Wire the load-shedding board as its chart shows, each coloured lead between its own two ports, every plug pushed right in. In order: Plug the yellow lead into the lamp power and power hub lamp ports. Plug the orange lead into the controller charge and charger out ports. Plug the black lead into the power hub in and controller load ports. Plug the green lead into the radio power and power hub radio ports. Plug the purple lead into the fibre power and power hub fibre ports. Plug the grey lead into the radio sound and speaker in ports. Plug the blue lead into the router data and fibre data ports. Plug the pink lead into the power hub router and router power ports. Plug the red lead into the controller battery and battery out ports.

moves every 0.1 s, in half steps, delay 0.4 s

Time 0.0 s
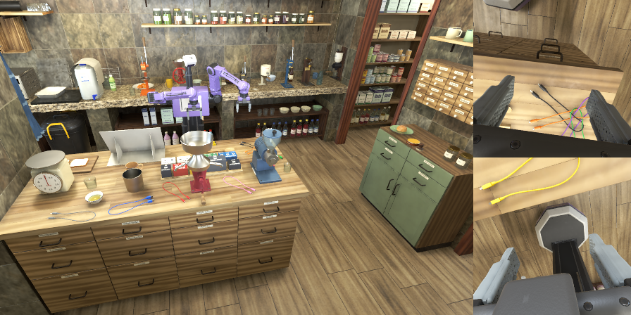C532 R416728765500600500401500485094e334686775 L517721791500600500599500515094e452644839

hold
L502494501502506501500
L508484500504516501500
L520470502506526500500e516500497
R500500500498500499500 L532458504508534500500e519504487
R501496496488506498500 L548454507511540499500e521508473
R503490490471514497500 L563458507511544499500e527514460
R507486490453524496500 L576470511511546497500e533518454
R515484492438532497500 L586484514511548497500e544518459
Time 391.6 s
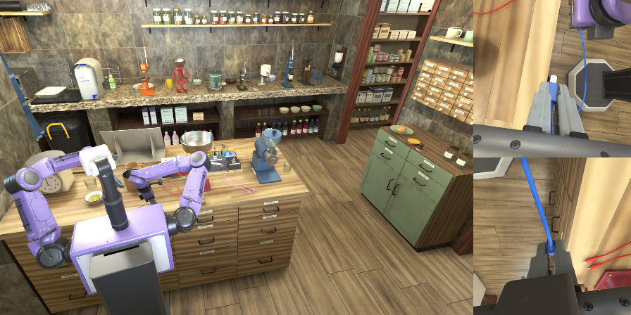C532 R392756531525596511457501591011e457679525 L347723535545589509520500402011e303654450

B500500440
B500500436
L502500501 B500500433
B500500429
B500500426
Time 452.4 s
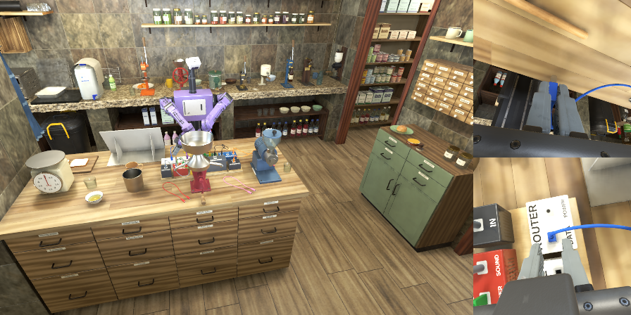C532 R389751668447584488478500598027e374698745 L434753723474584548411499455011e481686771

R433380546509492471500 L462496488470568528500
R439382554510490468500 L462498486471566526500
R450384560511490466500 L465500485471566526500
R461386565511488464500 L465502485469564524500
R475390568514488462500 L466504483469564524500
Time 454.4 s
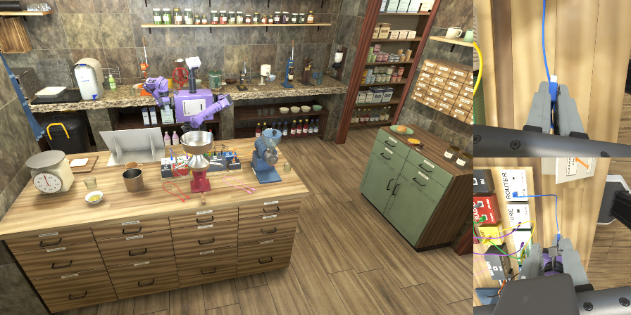C532 R380688697506600502460500592027e334658764 L414757712474596506496493600011e482689770

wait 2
L502500501
R498500499 B500500499
R496500501 L504500499 B500500497
R494500500 B500500495
R491500501500502500500 L506498500500498500500 B500500494
L508498502 B500500494
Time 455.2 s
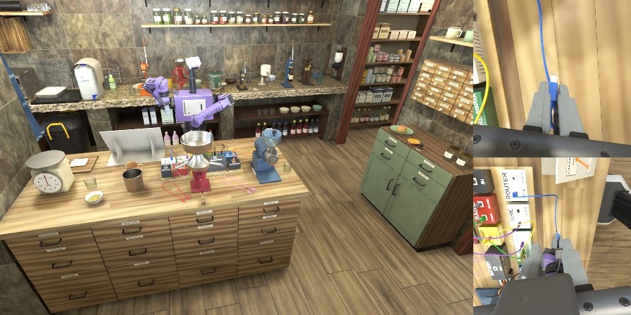C532 R379688697506600502460500592027e334658764 L414757711473596502507500600011e484689771

R493498502 L512498502500496500500 B500500493
R495498503 L514500502 B500500491
R493500502500502500500 L516500501500496500500 B500500490
R493500502 L518500502500496500500 B500500489
R493500502 L520500502500496500500 B500500488
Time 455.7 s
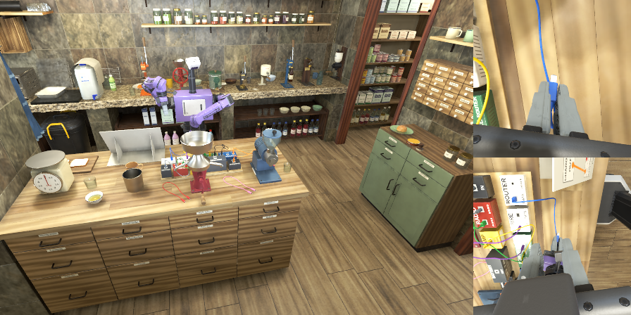C532 R376688698506600502463500593027e332658765 L412757711473596502508500600011e484689770

R493500502 L525500501500494500500 B500500487
R495500503 L529500503500494500500 B500500486
R495500503500502500500 L532500504500494500500 B500500486
R495500503 L535500502500492500500 B500500485
R493500502 L535500502500492500500 B500500483
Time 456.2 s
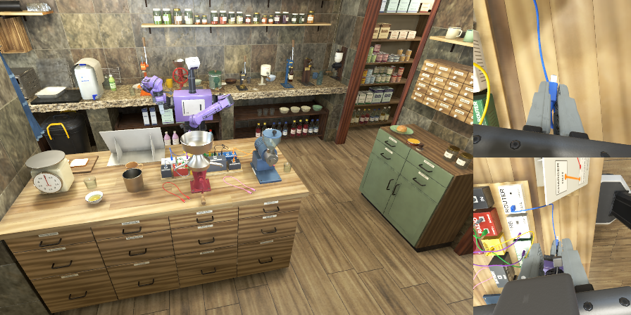C532 R368688699506600502467500594027e328658769 L411757711473596503509500600011e484688767

R493500502 L537500503500492500500 B500500482
R493500502 L539500504500492500500 B500500482
R495500503500502500500 L541498502500492500500 B500500481
R495498503 L545498504500490500500 B500500480
L545500504501490498500 B500500479
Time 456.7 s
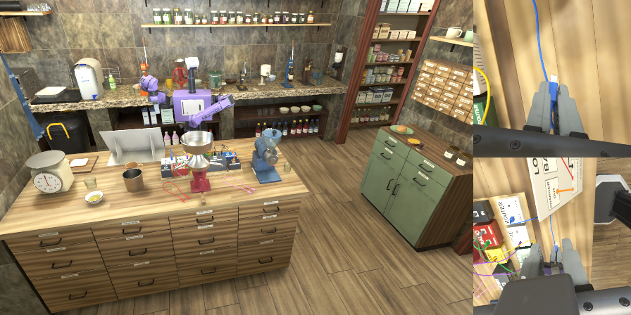C532 R359688702506600501474500596027e323658774 L410757711472596503510500599011e486687765

R495500503 L547500504501490498500 B500500479
L549500505501490498500 B500500478
R496500501 L551500503500488500500 B500500478
R497498501 L553500504502488501500 B500500477
R497498501 L555500505502488501500 B500500477
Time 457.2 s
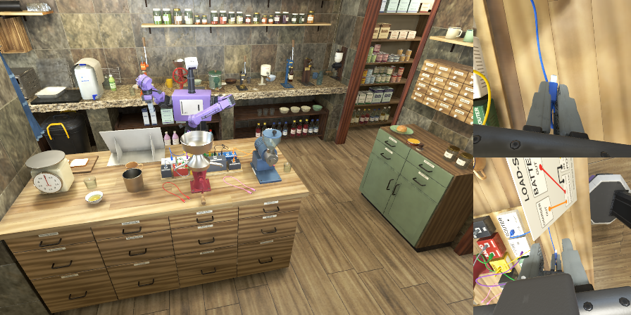C532 R348688706506600501482500598027e318658780 L409757711473596503511500599011e487686761

R497500503500502500500 L557500505500488500500 B500500476
L557500505500488500500e545490524 B500500476
R497500503 L558498503500488500500 B500500475
L558498503501486498500 B500500475
R497500501 L560500504501486498500 B500500475
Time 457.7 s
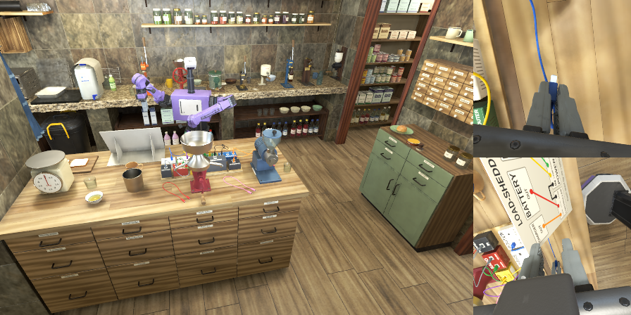C532 R336688712506600500490500600027e312658788 L408757711472596503511500599011e489686758

L561500505500486500500 B500500475
L561500505500486500500 B500500475
L563500505500488500500 B500500475
L561500506501488498500 B500500475
L561500505501488498500 B500500475
